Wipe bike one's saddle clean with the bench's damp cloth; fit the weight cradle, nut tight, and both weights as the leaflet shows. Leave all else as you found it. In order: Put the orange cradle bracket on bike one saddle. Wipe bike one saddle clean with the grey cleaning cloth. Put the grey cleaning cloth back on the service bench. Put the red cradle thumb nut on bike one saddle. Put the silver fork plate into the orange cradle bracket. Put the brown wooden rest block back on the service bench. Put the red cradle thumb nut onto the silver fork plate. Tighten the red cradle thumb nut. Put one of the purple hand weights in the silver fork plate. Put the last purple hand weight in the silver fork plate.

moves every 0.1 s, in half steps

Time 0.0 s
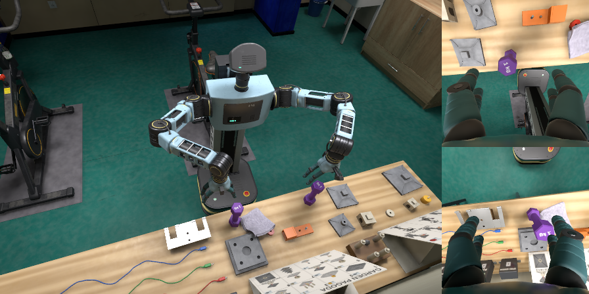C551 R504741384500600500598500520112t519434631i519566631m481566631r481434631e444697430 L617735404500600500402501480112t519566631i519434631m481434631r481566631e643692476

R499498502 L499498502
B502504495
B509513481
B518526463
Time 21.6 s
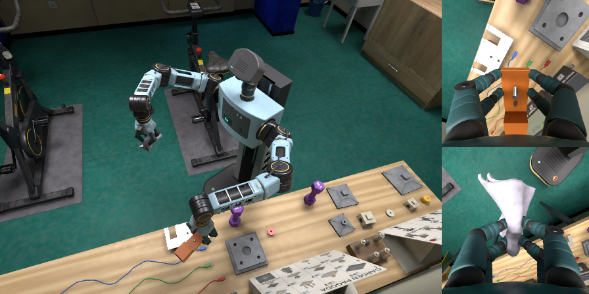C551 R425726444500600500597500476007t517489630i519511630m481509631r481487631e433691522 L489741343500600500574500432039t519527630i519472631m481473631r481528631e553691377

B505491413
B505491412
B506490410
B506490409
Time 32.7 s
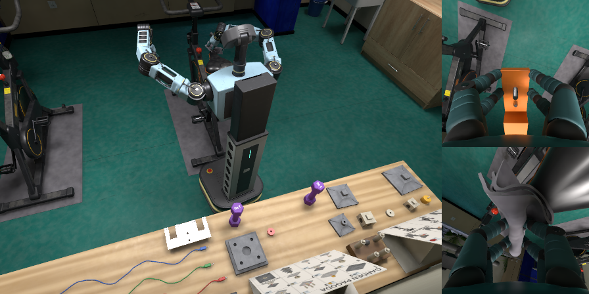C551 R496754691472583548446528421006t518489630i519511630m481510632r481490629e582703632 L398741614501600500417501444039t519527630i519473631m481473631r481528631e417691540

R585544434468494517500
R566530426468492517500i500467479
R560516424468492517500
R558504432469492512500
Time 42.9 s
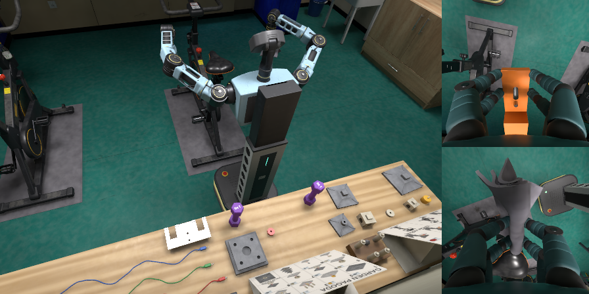C551 R589729643500600500497500400007t519489630i519512631m481510632r481489630e651695602 L434742615500600500411500455039t519528631i519473630m481473631r481528631e449693539

B451454462
Rt500520490i500469480m500468479r500529483 B454457464
Rt500514494i500477487m500475486r500521490 B459461467
Rt500510497i500483492m500482491r500514494 B465467472
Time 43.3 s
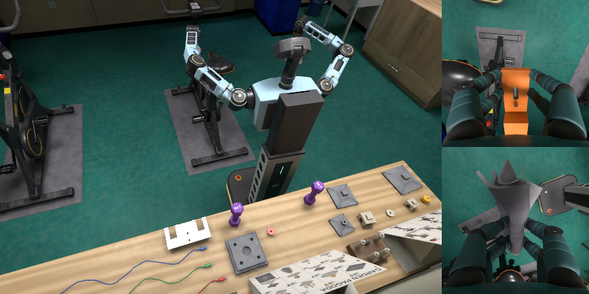C551 R626729627500600500487500401007t519489630i519512631m481510632r481489630e683695580 L469741615499600500406499465039t519528631i519473630m481473631r481528631e475693539

B472474478
B481482485
Rt500510496 B491491493
hold
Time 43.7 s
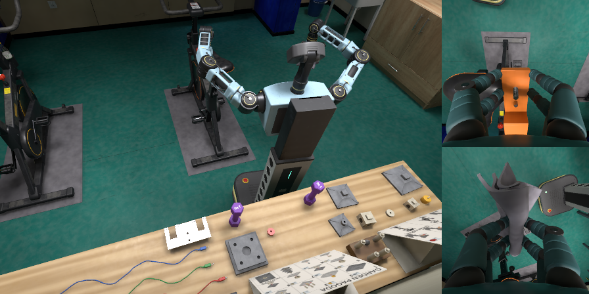C551 R642729618499600500483500402008t519489630i519513632m481511632r481488630e696695569 L485741614499600500405499469039t519528631i519473630m481473631r481528631e488693538

hold
hold
hold
Lt500481494i500532487
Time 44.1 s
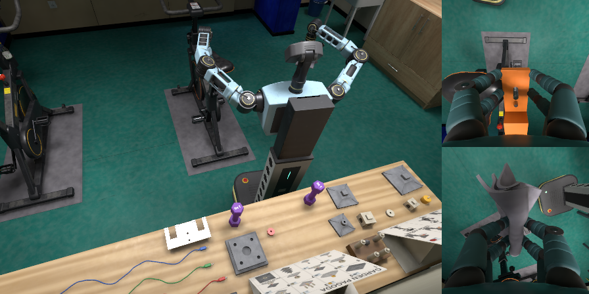C551 R640729619500600500483500402008t519489630i519513632m481511632r481488630e696695569 L483742615500600500405500469039t519528631i519473630m481473631r481528631e487693537

hold
hold
hold
hold
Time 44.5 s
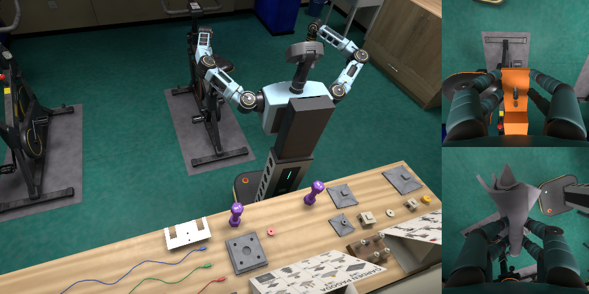C551 R641729619500600500483500402008t519489630i519513632m481511632r481488630e696695569 L483742614500600500405500469039t519527631i519473630m481473631r481528631e487693537

hold
hold
hold
hold
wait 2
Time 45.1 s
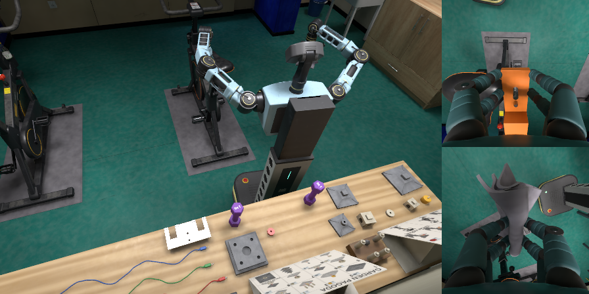C551 R641729619500600500483500402008t519489630i519513632m481511632r481488630e696695569 L483742614500600500405500469039t519527631i519473630m481473631r481528631e487693537

hold
L525504474
L551514449504502501500
L581526418
L600536398504504501500
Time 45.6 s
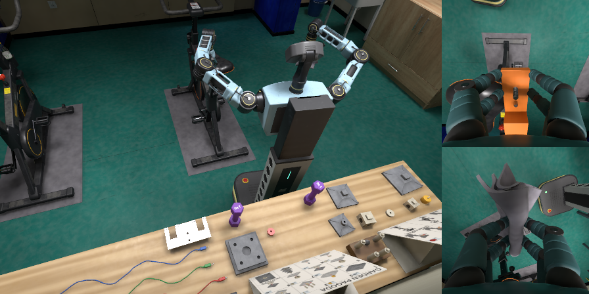C551 R641729619500600500483500402008t519489630i519513632m481511632r481488630e696695569 L489744609499600501405499470039t519527631i519473630m481473631r481528631e483693531

L611550396504504501500
L614568407
L606590440
L594612472e507514525
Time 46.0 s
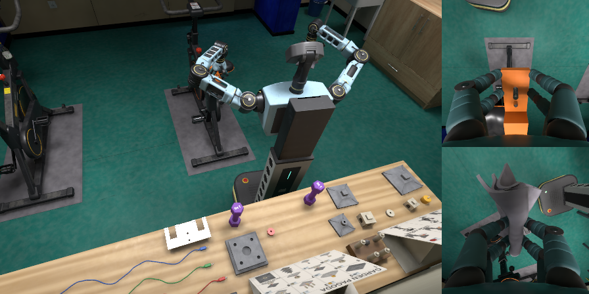C551 R641729619500600500483500402008t519489630i519513632m481511632r481488630e696695569 L507754595497600503404498471039t519527631i519473630m481473631r481528631e477696523

L584626498
L576630512
L561614525
L543592538
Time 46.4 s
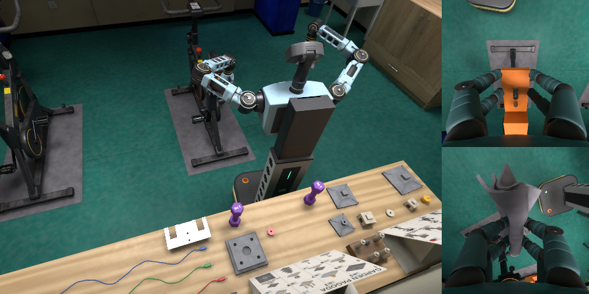C551 R641729619500600500483500402008t519489630i519513632m481511632r481488630e696695569 L519775596498600502404498471039t519527631i519473630m481473631r481528631e481699532

L522560544
L505534545
L496514543
L490502539
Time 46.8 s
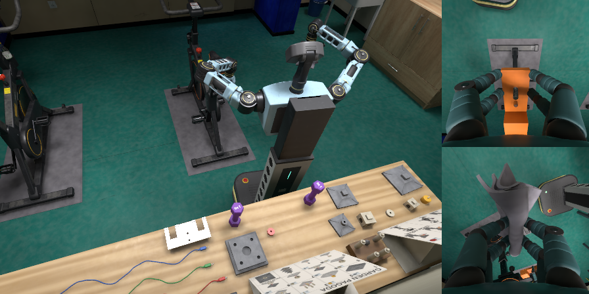C551 R641729619500600500483500402008t519489630i519513632m481511632r481488630e696695569 L521783603498600502404499472039t519527631i519473630m481473631r481528631e486702540

L491498531
L492496525
L495496515
hold
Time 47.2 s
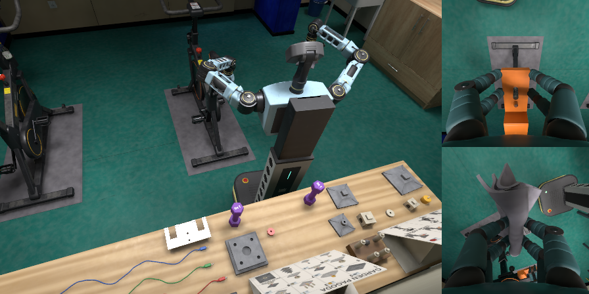C551 R641729619500600500483500402008t519489630i519513632m481511632r481488630e696695569 L520783608499600502404499471039t519527631i519473630m481473630r481528631e488703542

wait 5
L499496498
hold
hold
hold
L497496510
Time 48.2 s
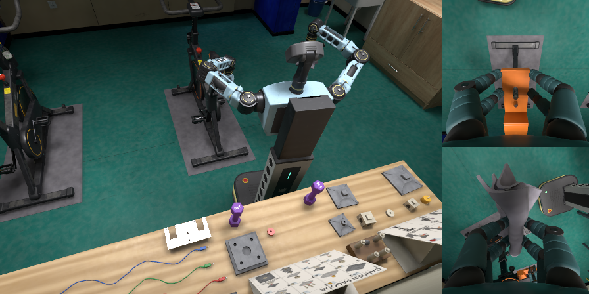C551 R641729619500600500483500402008t519489630i519513632m481511632r481488630e696695569 L520783609499600502404499472039t519527631i519473630m481473630r481528631e488703542

L494496519
L490496533
L488496538
L489496536
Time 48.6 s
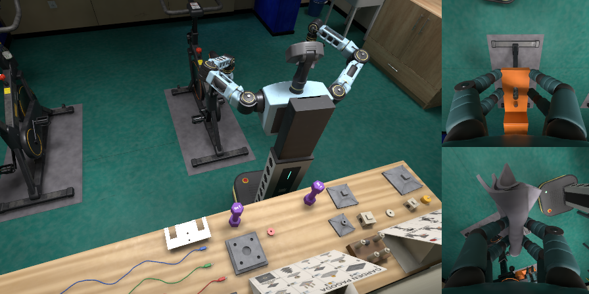C551 R641729619500600500483500402008t519489630i519513632m481511632r481488630e696695569 L518783613499600502404499472039t519527631i519473630m481473630r481528631e490704545

L491496531
L494496521
L495496515
hold
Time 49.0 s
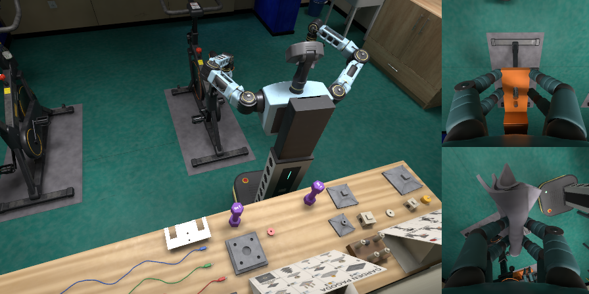C551 R641729619500600500483500402008t519489630i519513632m481511632r481488630e696695569 L517783617499600502404499472039t519527631i519473630m481473630r481528631e492705547

hold
hold
hold
hold
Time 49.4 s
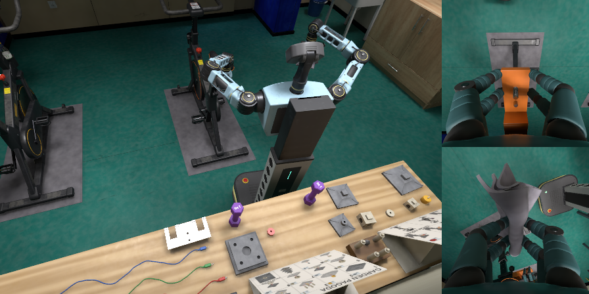C551 R641729619500600500483500402008t519489630i519513632m481511632r481488630e696695569 L517783617499600502404499472039t519527631i519473630m481473630r481528631e492705547

L499500504t500490498i500517495m500518494r500481494
Lt499500500i500500501m500499500r500499500
L499498504t500502500i500498500m500498500r500502500
L497492503t500504500i500496500m500496500r500504500
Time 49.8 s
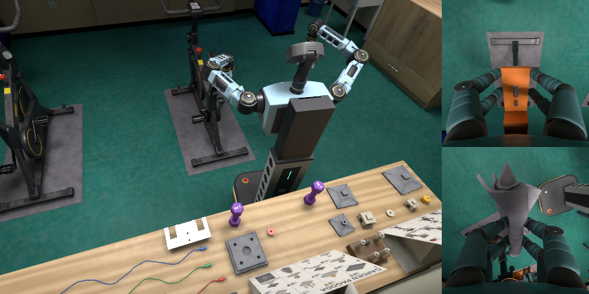C551 R641729619500600500483500402008t519489630i519513632m481511632r481488630e696695569 L517783618499600503404499472042t518529631i519471631m481471631r481530631e492705547

L500470500t500510500i500490500m500489500r500510500
L501442496t500524500i500477500m500477500r500524500
L502408494t500529500i500470500m500469500r500530500
L499386496t500521500m500476500r500523500e503452490
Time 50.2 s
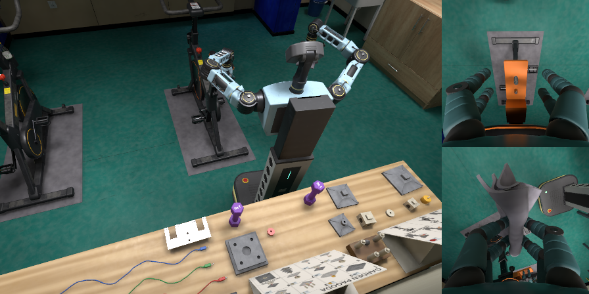C551 R641729619500600500483500402008t519489630i519513632m481511632r481488630e696695569 L517774618498600503404499472091t518555631i519448632m481448632r481554632e491702546

L501374496t500511499
L508372494498502499500
L535382479498514499500
L566400461498530499500t500501500
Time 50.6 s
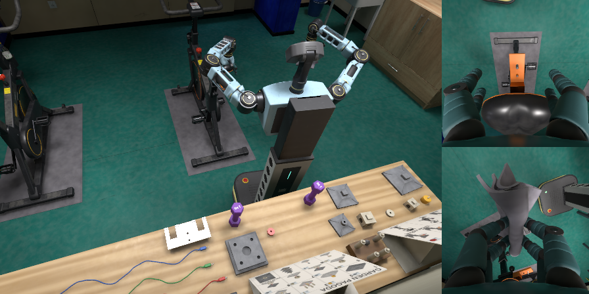C551 R641729619500600500483500402008t519489630i519513632m481511632r481488630e696695569 L519754617499600503403500475106t518561631i519439631m481439631r481561631e492694544

L601428443498544499500
L624452429496554501500
L639470421496560501500
L644478418496562499500
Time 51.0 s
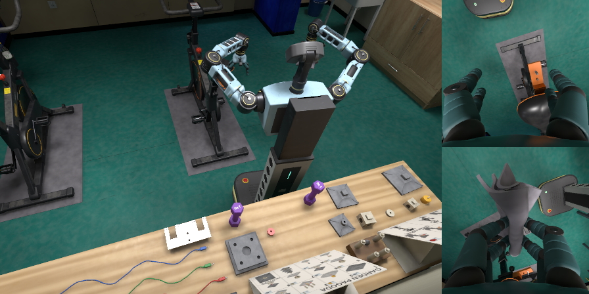C551 R641729619500600500483500402008t519489630i519513632m481511632r481488630e696694569 L539746606499600503400499503107t518562631i519439631m481439631r481561631e493689543

L644480416496564499500
L642482417496562499500e545476524
L624484427496556499500e549476525
L601486441496544499500
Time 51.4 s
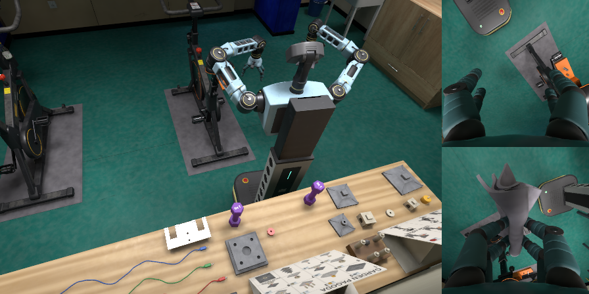C551 R641729619500600500483500402008t519489630i519513632m481511632r481488630e696695569 L560743594499600502407498536107t518562631i519439631m481439631r481561631e499685546

L565492459496528499500
L534496477
L511498491499506498500
L501500496
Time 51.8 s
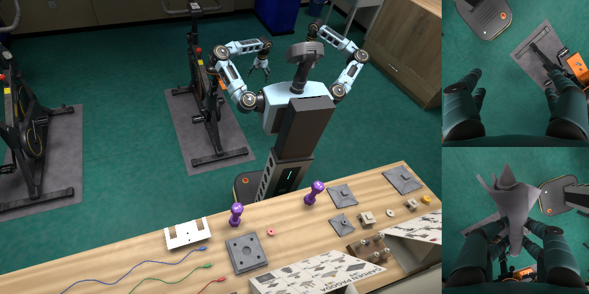C551 R641729619500600500483500402008t519489630i519513632m481511632r481488630e696695569 L566742591499600500410499544107t518562631i519439631m481439631r481561631e503683548

hold
hold
B500501498
B500505492
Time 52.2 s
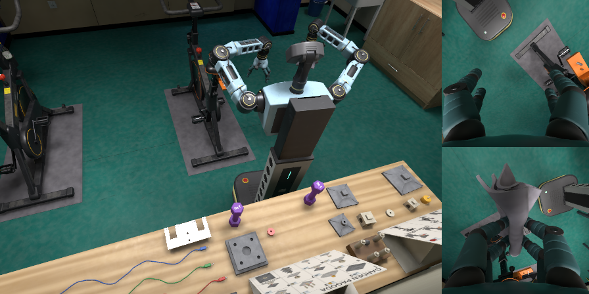C551 R641729619500600500482500402008t519489630i519513632m481511632r481488630e696695569 L567743591500600500410500545107t518562631i519439631m481439631r481561631e503684548

B500510482
B500515472
B500520463
B500525455
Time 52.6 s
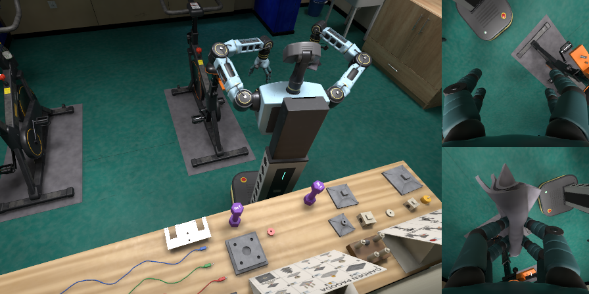C551 R645729615500600500475500403008t519489630i519513632m481511632r481488630e696695561 L568743592500600500414500551107t518562631i519439631m481439631r481561631e502684554

Rt500511495i500480490m500479489r500517492 B501530446
Rt500514494i500476488m500476487r500520490 B501534438
Rt500516492i500473485m500473484r500524488 B502537432
Rt500518491i500470482m500470481r500527485 B502540427
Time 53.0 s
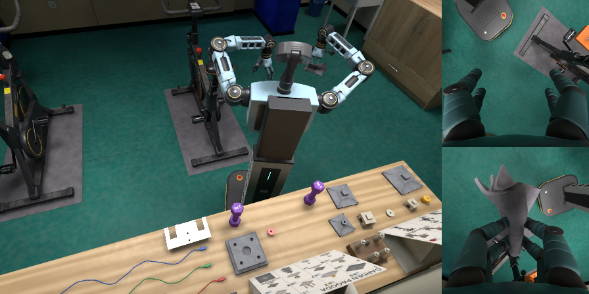C551 R653729602500600500457500410007t518490630i519513632m481510632r481489630e693695542 L573743595500600500425500567107t518562631i519439631m481439631r481561631e501684568

Rt500520489i500467479m500467478r500529482 B502543422
Rt501522488i500465477m500464475r500532480 B502545418
B503546416
Rt501521488 B503546415
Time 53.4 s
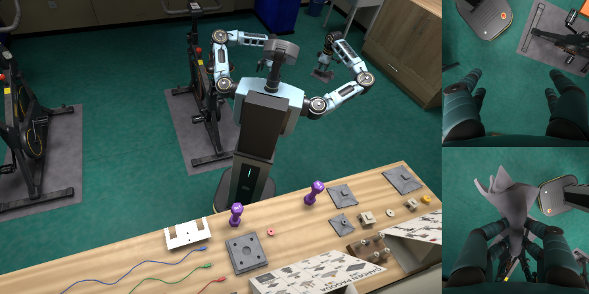C551 R659729585500600500437500422007t518490630i519513631m481510632r481489630e684695518 L580742597500600500443500582107t518562631i519439631m481439631r481561631e503684587

Rr500531480 B502546414
B502546415
B502545417
B503544421
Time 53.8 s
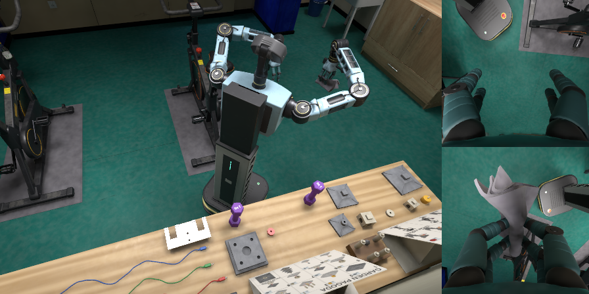C551 R661729569500600500422500437006t518490630i519513631m481510632r481490630e669695495 L587743597500600500462500592107t518562631i519439631m481439631r481561631e511684607

B502541425
B502538431
B501534437
B501531444
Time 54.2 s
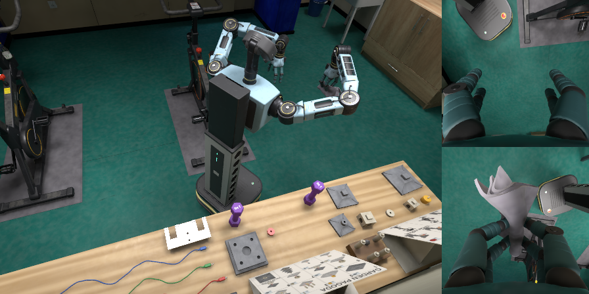C551 R659729552500600500410500456006t518490630i519513631m481510632r481490630e653695480 L593743596500600500483500599107t518562631i519439631m481439631r481561631e520684621

B500526452
B500521461
B500516470
R499500498500502500500 B500511479
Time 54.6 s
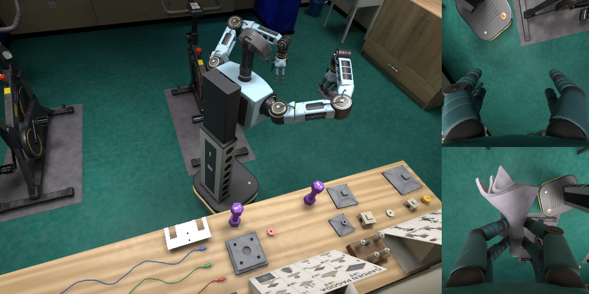C551 R657729544500600500406500466007t518490630i519513631m481510632r481490630e642695472 L596743595500600500494500600107t518562631i519439631m481439631r481561631e527684628

B500506489
B499502494
B497499491
R499498498 B493497482
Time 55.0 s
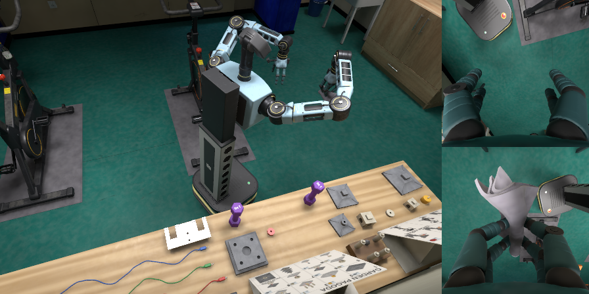C551 R657729541500600500405500469007t517490630i519513631m481510632r481490630e640695470 L597743593500600500497500600107t518562631i519439631m481439631r481561631e529684629

B488496472
B484495462
B481494453
B478494444
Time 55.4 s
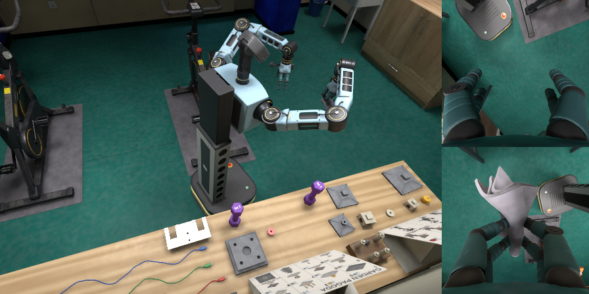C551 R655729519500600500402500480007t517490630i519513631m481510632r481490630e631695453 L601743578500600500508500600107t518562631i519439631m481439631r481561631e537683623

B475493437
B472492431
L496498499 B470492426
B468492421
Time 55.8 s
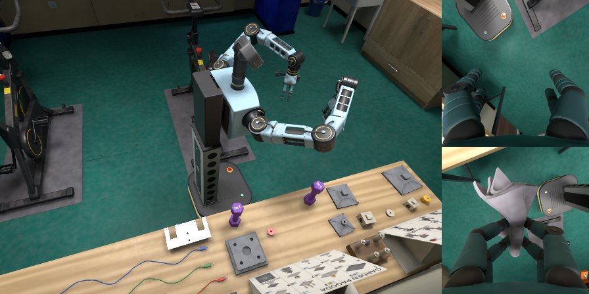C551 R645729483500600500400500500007t517490630i519513631m481510632r481490630e609695425 L605743552500600500528500596107t518562631i519439631m481439631r481561631e550684609

B467491417
B466491415
B465491414
B465491414
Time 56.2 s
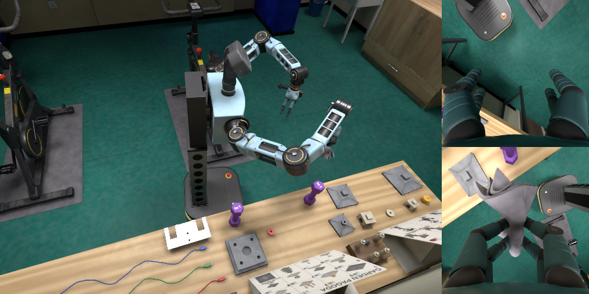C551 R624729443500600500403500525007t517490630i519513631m481510632r481490630e575695396 L602743520500600500551500586107t518562631i519439631m481439631r481561631e562683589

B466491416
B467491418
B469492422
B471492426
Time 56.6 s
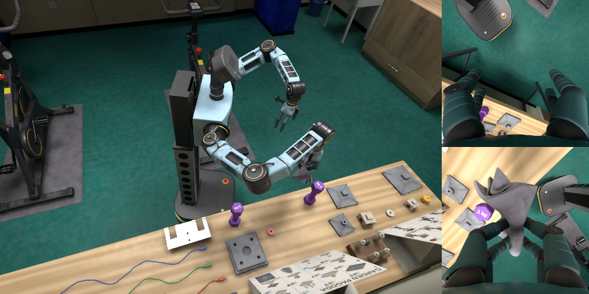C551 R596729412500600500411500546007t517490630i519513631m481510632r481490629e537695376 L592742491500600500569500572107t518562631i519439631m481439631r481561631e569684568

B473493432
B475493439
B479494447
B482494455
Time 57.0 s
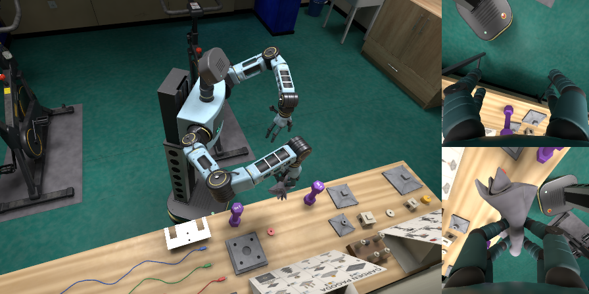C551 R571729393500600500421500561007t517490630i519513631m481510632r481490629e505695368 L580742472500600500581500559107t518562631i519439631m481439631r481561631e571684550

B486495464
B489497474
B493498483
hold
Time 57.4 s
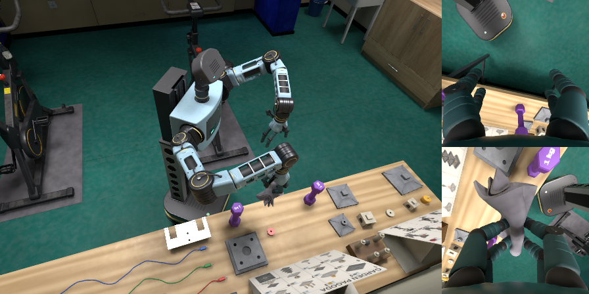C551 R560729387500600500425500566007t517490630i519513631m481511632r481490629e490695366 L575743465500600500584500554107t518562631i519439631m481439631r481561631e571684542

hold
hold
hold
hold
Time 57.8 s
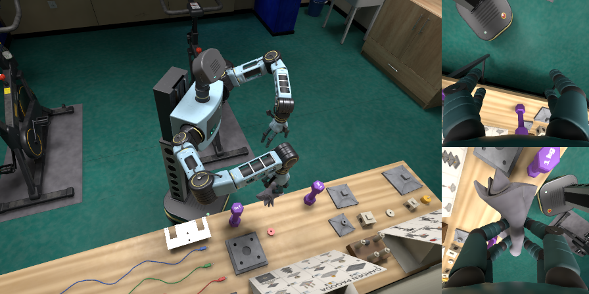C551 R560729387500600500425500566007t517490630i519513631m481511632r481490629e489695366 L575743465500600500584500554107t518562631i519439631m481439631r481561631e571684542

hold
hold
hold
R496532501
R492568500500502500500
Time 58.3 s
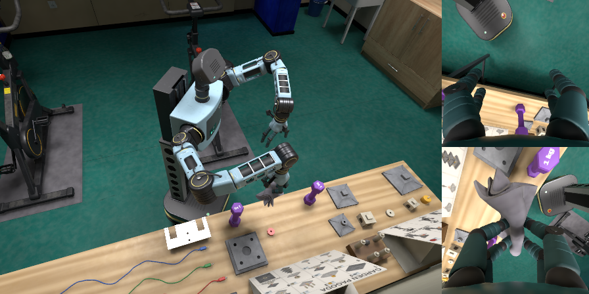C551 R560730387500600500425500566007t517490630i519513631m481511632r481490629e489695366 L575743465500600500584500554107t518562631i519439631m481439631r481561631e571684542

R488610498500504500500
R486634498
R484650497500506500500
R482656499
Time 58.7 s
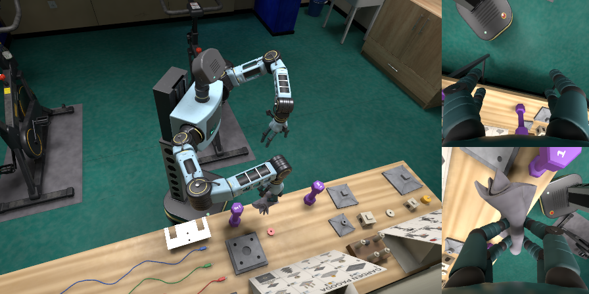C551 R558749386500600500426500567007t517490630i519513631m481511632r481490629e486702363 L575742465500600500584500554107t518562631i519439631m481439631r481561631e571684542

R482656499501506498500e485546489
R484650499
R485630500501504498500
R489608501
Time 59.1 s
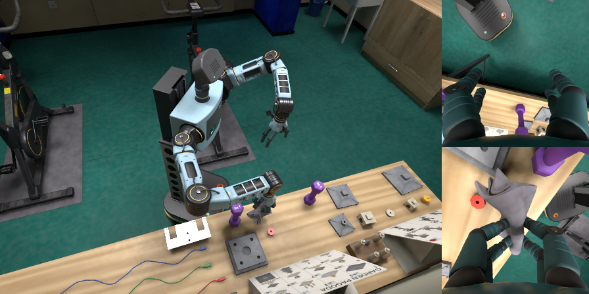C551 R556771386500600500427500569007t517490630i519513631m481511632r481490629e484710362 L575742465500600500584500554107t518562631i519439631m481439631r481561631e571683542

R493588502
R497574503
R498556501
R498540501
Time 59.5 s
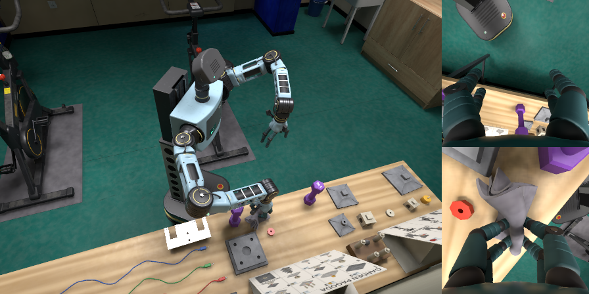C551 R555787386500600500428499569007t517490630i519513631m481511632r481490629e485714362 L575743465500600500584500554107t518562631i519439631m481439631r481561631e571683542

R498522501
hold
hold
hold
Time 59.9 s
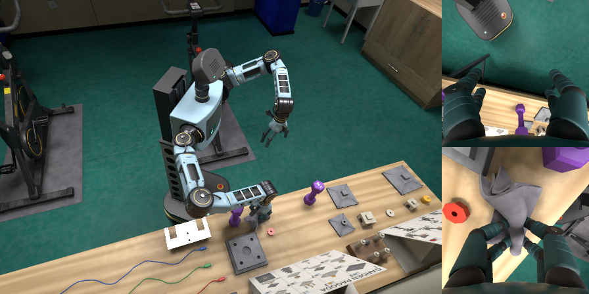C551 R555790386500600500428500569007t517490630i519513631m481511632r481490629e485715362 L575743465500600500584500554107t518562631i519439631m481439631r481561631e571683542

hold
Rt501520489i500466478m500465476r500529482
Rt501509495i500479488m500478487r500517491
Rt501484502i500508500m500509499r500488502
Rt502470502i500530500m500532499r500467502
Rt501466502i500535500m500535499r500462502
